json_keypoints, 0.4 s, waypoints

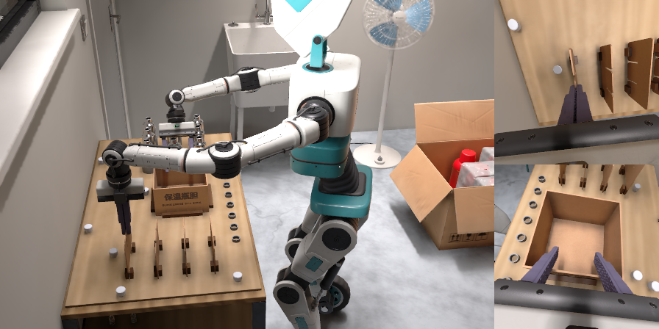R 536 94 107, -21 55 -81, 94 35 0, 78. L 554 510 138, 0 0 -100, -94 -35 0, 2. Base. Camera -96 1693 1145, 20 -83 -51, -97 -23 0
{"right": {"points": [560.8, 27.4, 203.5, 489.8, 76.3, 106.6, 581.5, 110.9, 106.5]}, "left": {"points": [553.8, 509.5, 258.3, 544.1, 506.1, 138.3, 564.5, 513.7, 138.4]}, "base": [0.0, 0.0, 0.000]}

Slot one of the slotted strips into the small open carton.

{"right": {"points": [560.4, 27.3, 203.6, 489.7, 76.4, 106.6, 581.5, 110.8, 106.7]}, "left": {"points": [564.3, 440.4, 339.2, 553.8, 436.5, 219.3, 572.5, 443.6, 219.1]}, "base": [0.0, 0.1, 0.000]}
